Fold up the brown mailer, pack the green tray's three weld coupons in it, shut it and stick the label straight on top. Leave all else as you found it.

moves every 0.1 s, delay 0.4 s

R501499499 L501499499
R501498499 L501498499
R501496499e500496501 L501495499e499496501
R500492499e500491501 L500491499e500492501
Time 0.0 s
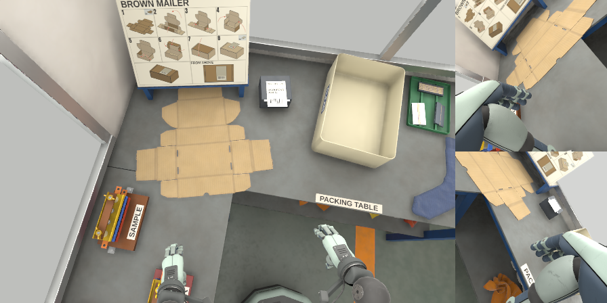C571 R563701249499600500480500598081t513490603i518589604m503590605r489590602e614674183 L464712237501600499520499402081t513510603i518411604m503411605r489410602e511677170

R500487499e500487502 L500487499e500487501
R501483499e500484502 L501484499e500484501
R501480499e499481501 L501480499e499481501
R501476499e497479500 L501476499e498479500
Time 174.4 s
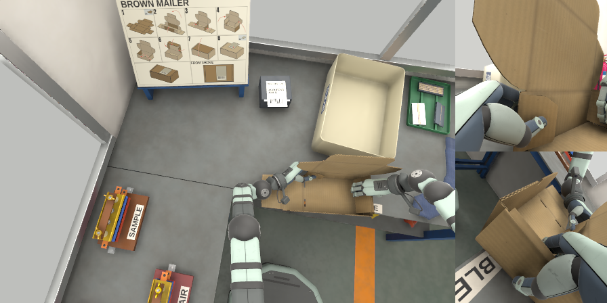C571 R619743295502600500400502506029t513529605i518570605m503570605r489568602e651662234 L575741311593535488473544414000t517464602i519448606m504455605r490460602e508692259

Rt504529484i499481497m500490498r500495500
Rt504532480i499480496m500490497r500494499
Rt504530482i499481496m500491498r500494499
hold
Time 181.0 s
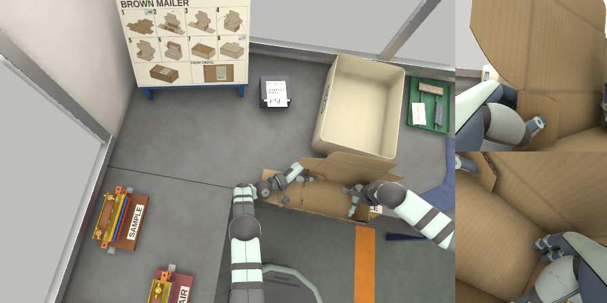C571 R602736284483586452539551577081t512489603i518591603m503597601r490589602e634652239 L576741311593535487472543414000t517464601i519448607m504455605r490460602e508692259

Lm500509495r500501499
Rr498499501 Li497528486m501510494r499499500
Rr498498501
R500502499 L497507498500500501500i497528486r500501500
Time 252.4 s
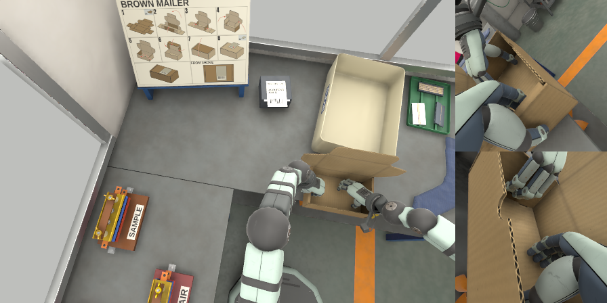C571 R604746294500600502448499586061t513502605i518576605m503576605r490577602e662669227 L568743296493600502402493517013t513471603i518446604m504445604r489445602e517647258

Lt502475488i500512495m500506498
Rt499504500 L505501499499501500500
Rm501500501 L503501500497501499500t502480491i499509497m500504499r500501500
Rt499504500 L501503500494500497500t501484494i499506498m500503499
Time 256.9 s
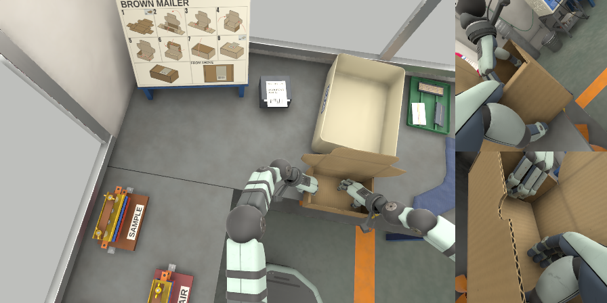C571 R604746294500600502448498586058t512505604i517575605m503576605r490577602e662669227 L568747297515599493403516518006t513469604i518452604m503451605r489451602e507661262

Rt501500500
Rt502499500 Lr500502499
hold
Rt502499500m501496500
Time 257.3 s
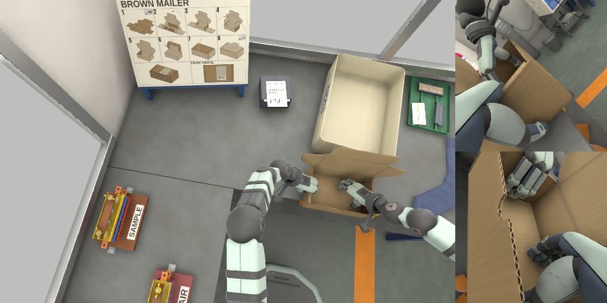C571 R604746294500600502448498586057t512505605i517575605m503576606r490577602e662669227 L568747297516599494403517518006t514470604i518452604m503451605r489451602e507661262

hold
Rt502498500
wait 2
Rt503497500 L500510499
Rm501497500 L500505499t500493497r500501500
L501500500499499503500t500498500i500501500m500501500
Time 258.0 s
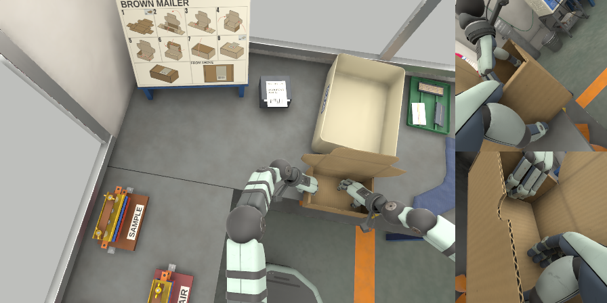C571 R604746294500600502448499586058t512505605i517575605m504575605r490577602e662669227 L568747297516599494403517519006t514470604i518452604m503451605r489451602e508662262

L501495500500499505500t500501500i500499500m500499500r500500499
Rt502497500i501501500m500498501 L502491500501499505500r500499500
Rm500499501 L502489499501500505500i500499500r500499500
Rm499499501 L501489499502500506500t500500499m500498500r500498500
L502489499502500506500t500502500i500497500m500497500r500497500
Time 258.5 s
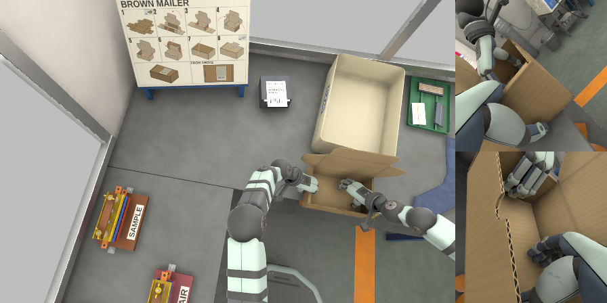C571 R604746295500600501448499585059t513503605i517575605m504574605r490577602e662668227 L568746297512599493402513518008t514471604i518451605m503451605r489451602e509659261

Rm499500501 L502487499502500505500t500507500i500493500m500493500r500492500
L502488500503500504500t500509500i500493500m500493500
L501492500502500503500t499506500
hold
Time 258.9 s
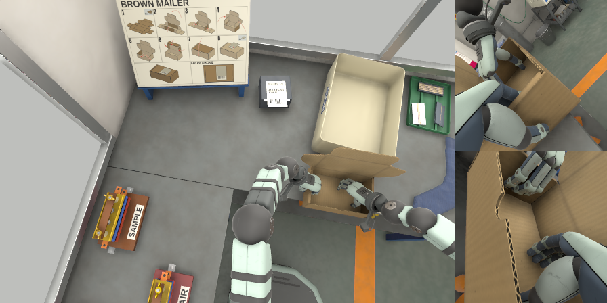C571 R604746294500600501448499585059t513504605i518576605m504574605r490577602e662668227 L568741297503600496402504518013t513473604i518449605m503448605r489448602e512652260

Rt502496500m499500501 Li500499500
Lr501499500
R502510495t503494499m499502501r500501500 L501497500501499499500t500502500i500497500m500498500r501497500
R501503496500504500500 L502481500502496497500t500503500i500495500m500496500r500495500e490488496
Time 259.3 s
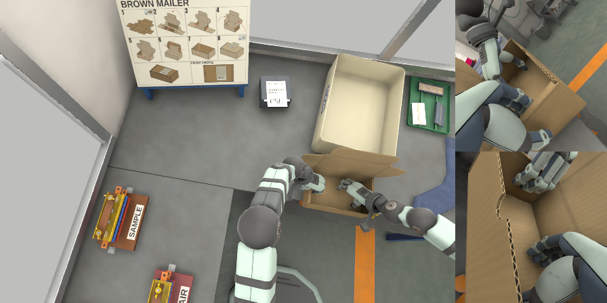C571 R604746294500600501448499585059t512504605i518576605m504575605r490577602e662668227 L569738297500600499402500518026t513480604i518442605m503442605r489442602e514647259

R498496498501508501500m500503501 L501464500503493495500e483476491
R490494503502511501500t499500500 L494462501504492494500r500498500
R481495507504513501500t498503501 L485469502504492494500
R477498509504514502500 L472476505505492494500
R479499510504513502500m500499499 L462481508505491494500
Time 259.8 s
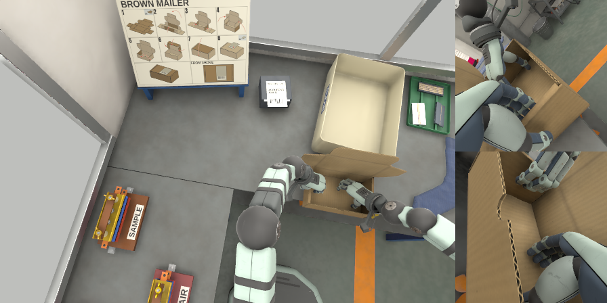C571 R604746294499600502451498587064t515499604i518576605m503576605r490577602e662668227 L569733298503600501401503514031t512482604i518439605m503439605r490438602e510641256

R488499511503508501500 L458483509504491494500
R497500512 L460483509505491493500t500502500i500498500m500498500r500498500
R503500512 L471484510506489492500t500506500i500495500m500494500r500495500
R504500511 L482486512506487491500t500509500i500492500m500491500r500492500
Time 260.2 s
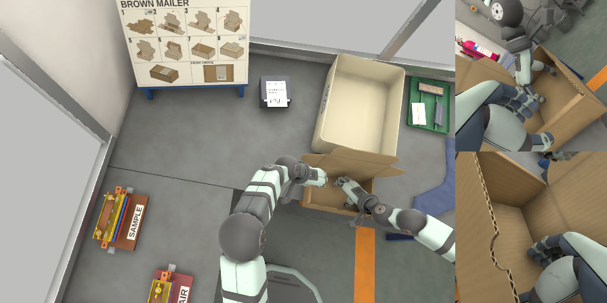C571 R597745298497600507469493595063t513501605i518576605m503577606r490577602e656669232 L561720300511599508401511502033t512483604i518437605m503438605r490437602e498633251

R504500512 L487486515507486491500t500510500i500491500m500491500r500491500
R503497510i500498500m500498500r500498500 L488486515508486490500
R504480498499500499500i500499500m500499500r500497500e502491499 L487487515508486490500
R506461486t500506500i499496500m500498500e511480493 L486487513507487491500
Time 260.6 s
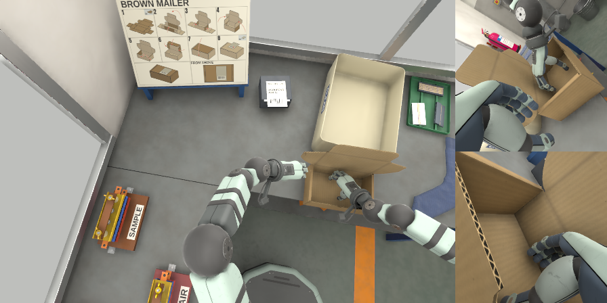C571 R595745303497600509473491596062t513502605i518576605m503576605r490577602e653670234 L547713305520596519403523488040t512487604i518434605m503434605r490434602e484631246

R510452483499501500500t500514500i499492500m500496500e514474489 L492491506504492494500
R514453485t500521499i500488500m500494500e513474488 L498496501
R524466482499501500500t499498500i500502500m500500501e519480482
R534480478498501499500t499490500i500507500m500503500e526489476
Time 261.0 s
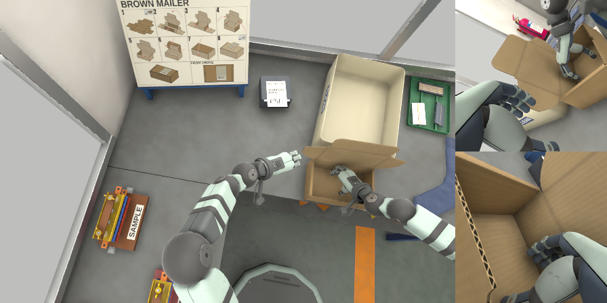C571 R596739305498600508473492596061t513502605i518575605m503575605r490575602e654665232 L541707313528590534412539471056t512495604i518427605m503427605r490426602e476632242

R540491474m500503500e531497470
R543496471499501500500e532502466
R544498470499501500500e531505463
R544497471499501500500
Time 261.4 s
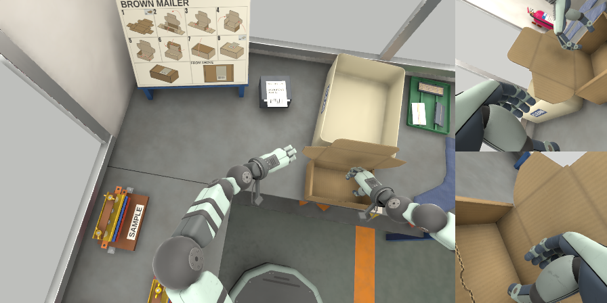C571 R605722297498600507475493596045t513513605i518569606m503572606r490574602e663657224 L540705314530588538415543468056t512495604i518426605m503427605r490426602e475633242

R543498471499501500500
R543499470499502500500
R543499469499503500500
R542499468500503500500
